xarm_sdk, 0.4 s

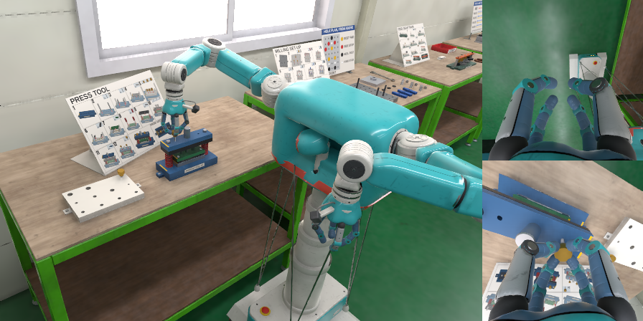R 379 -432 170, 3 3 -100, 93 -37 2, 17, tips 0 -14 122, 16 0 123, 0 16 122, -15 0 122. L 401 290 213, 2 0 -100, 67 -74 1, 26, tips 0 20 123, 19 0 123, 0 -19 123, -19 0 123. Base. Camera 997 606 801, -57 -63 -53, -76 64 7
right.set_servo_cartesian([379.5, -432.4, 169.5, 179.1, -2.0, 68.4])
right.set_gripper_position(114)
right.move_thumb(0.0, -14.4, 121.9)
right.move_index(15.7, 0.0, 122.5)
right.move_middle(0.0, 16.0, 122.3)
right.move_ring(-14.7, 0.0, 121.9)
left.set_servo_cartesian([401.1, 289.7, 213.2, 179.3, -0.8, 42.1])
left.set_gripper_position(173)
left.move_thumb(0.0, 19.7, 122.9)
left.move_index(19.5, 0.0, 123.2)
left.move_middle(0.0, -19.3, 123.1)
left.move_ring(-19.0, 0.0, 123.1)
base.move(0.0, 0.0, 0.0)

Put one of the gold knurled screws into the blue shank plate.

right.set_servo_cartesian([378.8, -432.8, 162.9, 179.1, -2.0, 68.4])
right.set_gripper_position(14)
right.move_thumb(0.0, 11.3, 103.2)
right.move_index(-21.1, 0.0, 91.7)
right.move_middle(0.0, -20.9, 91.6)
right.move_ring(20.0, 0.0, 92.2)
left.set_servo_cartesian([401.2, 289.6, 213.1, 179.3, -0.8, 42.1])
left.move_thumb(0.0, 19.0, 123.1)
left.move_index(19.8, 0.0, 123.3)
left.move_middle(0.0, -19.6, 123.2)
left.move_ring(-19.3, 0.0, 123.2)
